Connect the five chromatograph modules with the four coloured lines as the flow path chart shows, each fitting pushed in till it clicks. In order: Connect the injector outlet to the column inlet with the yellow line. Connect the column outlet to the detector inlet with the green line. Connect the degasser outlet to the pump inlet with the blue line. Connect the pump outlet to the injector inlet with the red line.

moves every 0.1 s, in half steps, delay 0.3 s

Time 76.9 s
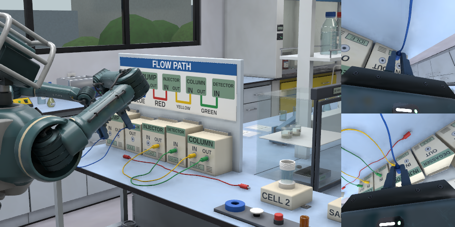C510 R461596701538587533455486588013e470546616 L429615749526587541416500554014e340558725

R483554574502478502500 L491496520500522500500
R490538552502484502500 L494498513500516500500
R495524531502490500500 L497498509500510500500
R500512514
hold
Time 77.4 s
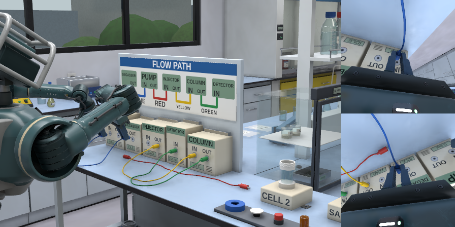C510 R455612723527587542437483576013e463560629 L427614755535587534430500571014e334560725

R502500500
hold
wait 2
R502500502 L500500502
R505500505502498500500 L503500504500502500500
R508500509 L505502507500502498500
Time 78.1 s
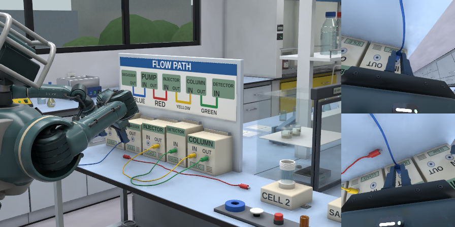C510 R455614726526586544434483574013e462562630 L427614756535587533432500573014e334561725

R510500513 L508502511502502498500
R510500515 L510502513
R512500514 L512500512
R514500514502498500500 L514500512
R514500514 L514500514
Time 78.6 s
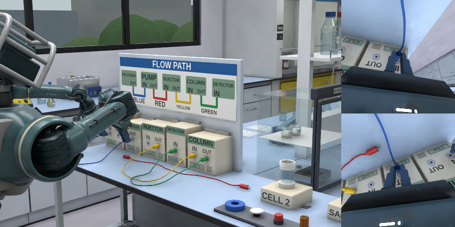C510 R457614728526586544434482573013e462563630 L428614757537587533433500574014e334561725

R521500517502500498500 L519502515
R524502521 L519502517
R524502521 L519502515
R524502521 L517502516
hold
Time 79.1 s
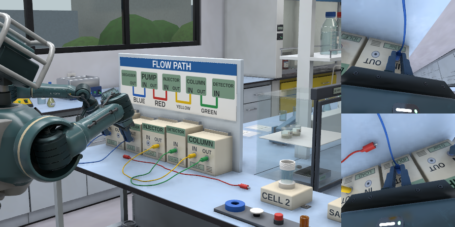C510 R458614730525587543433483573013e459564632 L430614760536587533433500574014e338561725

L517502516
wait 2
R517502516 L514502514
R514502512 L512502510
R509502507 L507502507
R504502501 L502502502
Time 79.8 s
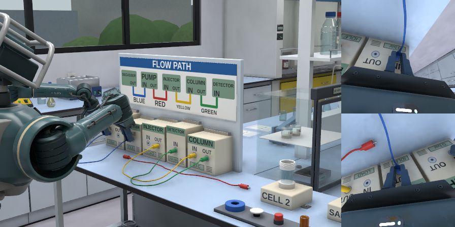C510 R459614730525587543433483573013e458565633 L430614760535588532433500574014e340561726

R502502498 L500502498
R499500496 L497502496
R499500496
L497500496
hold
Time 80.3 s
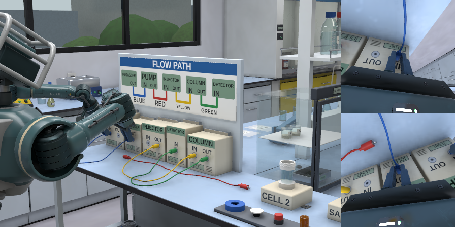C510 R459614730526585545433482572013e460564632 L430614760537587533433500574014e337561726

hold
R500498498500500500500 L500498498500500500500
hold
hold
hold
R500500500 L500500500
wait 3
R500500500500500500516 L500500500500500500516
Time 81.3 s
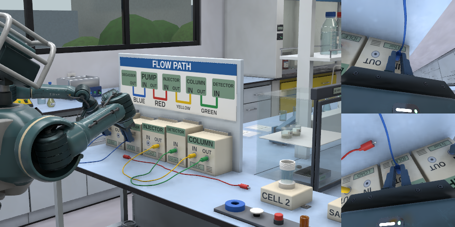C510 R459614730526585546433482572013e460564632 L430614760537587534433500574014e337562726

hold
hold
hold
R500498498 L498498498
R497492494500504500500 L495492497500496500500
R496486490498508500500 L493484493498492500500
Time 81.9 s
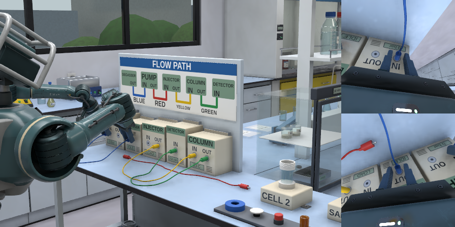C510 R459614730526585546433482572029e460564632 L430614760537587534433500574030e337562726

R499478480498512498500 L492476489498486500500
R509474466498518498500 L494474485500478500500
R528476445498524498500 L502478477500472502500
R545486426496528499500 L510486472500468502500
R563496411496530499500 L517496467500464500500
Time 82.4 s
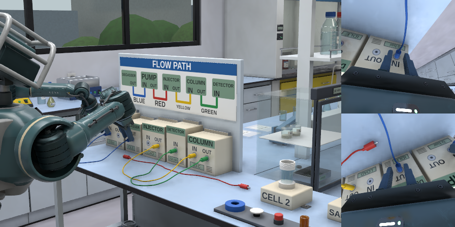C510 R459611727530585543438483577029e461560630 L429610758534587536427501569030e337559725

R570502406496530499500 L519502467500464500500
R573506401496530499500 L521506466500464500500
R573506401494528499500 L521508466500464500500
R574506403494528499500 L521506464500464500500
R576504405496530499500 L522504462500466500500
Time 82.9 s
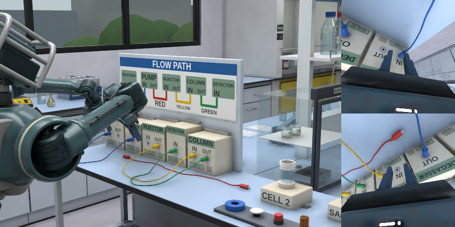C510 R473608706540586532459486590029e474553616 L432608750522587544410500544030e347555723

R578502406496530499500 L524502462500466500500e562482480
R581500408496530499500 L522502462500464500500
R581500408494530499500e526492435 L522500462500464500500
R581502408494530501500e522494436 L522500462498466500500
R581500410496530501500 L522500462498466500500
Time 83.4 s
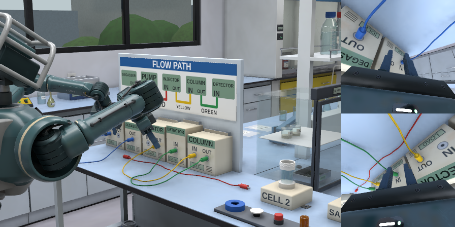C510 R491609684547586519481489598029e484551601 L438609742509587549401500517030e359552721

R581500410496530501500 L522502462500464502500
R581500410496530499500 L524500460500464502500
R581500410496530499500 L524500460500466500500
R581502410494530501500 L522502460500466500500
R579504414496528501500 L520506462500466500500
